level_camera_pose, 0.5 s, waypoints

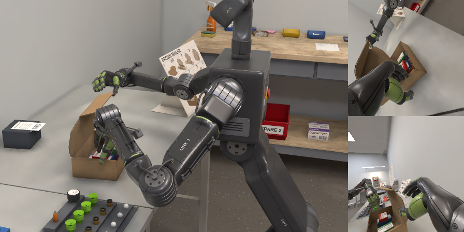R -254 642 1921, 6 35 -93, -71 -64 -29, 39, tips 15 20 124, 21 73 126, 4 73 125, -13 75 121, -27 76 109. L -222 744 1522, -32 94 6, -16 1 -99, 39, tips 15 -20 124, 21 -74 125, 4 -73 125, -13 -74 122, -27 -76 109. Base. Camera 1704, 0 36 93, 100 -1 0
R436661730506535407429436471039t500500500i500500500m500500500r500500500l500500500 L445686630468594506484501401039t500500500i500500500m500500500r500500500l500500500 B500500500

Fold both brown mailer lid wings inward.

R436663730489540409411455491039 L442681617482598509506510401039l499500500
